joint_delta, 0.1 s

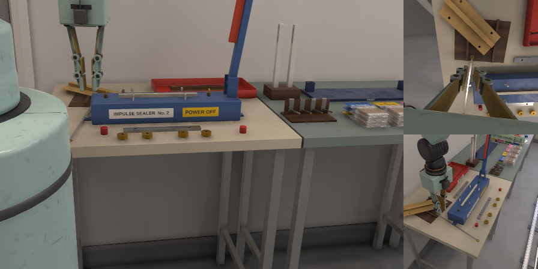R joints 11 45 113 0 20 -1, 732 -141 83, 2 -1 -100, -17 -99 0, 21. Torso joints 164. Base. Camera -530 -194 408, 91 -20 -36, -20 -98 4

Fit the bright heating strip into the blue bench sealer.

R500504500502497498500 B500500500
